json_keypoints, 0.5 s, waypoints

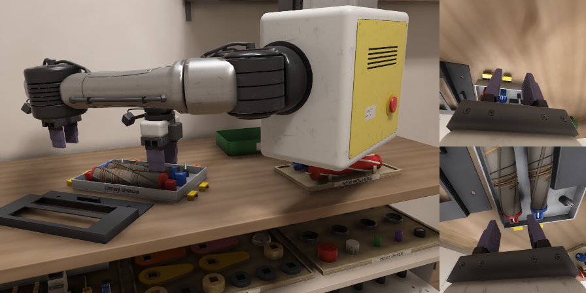R 324 203 88, 0 0 -100, 36 -93 0, 51. L 670 268 99, 1 -1 -100, 36 -93 1, 39. Base. Camera -332 734 352, 64 -72 -27, -75 -66 -3
{"right": {"points": [323.9, 203.5, 207.7, 311.2, 236.3, 87.6, 336.7, 170.0, 87.8]}, "left": {"points": [669.5, 268.7, 219.5, 681.0, 240.3, 99.7, 659.5, 295.5, 99.2]}, "base": [0.0, 0.0, 0.000]}

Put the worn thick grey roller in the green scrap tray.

{"right": {"points": [376.3, 225.0, 195.7, 363.6, 258.0, 75.6, 389.1, 191.7, 75.8]}, "left": {"points": [669.4, 268.6, 219.2, 680.9, 240.1, 99.5, 659.4, 295.3, 98.9]}, "base": [0.2, 0.0, -0.001]}
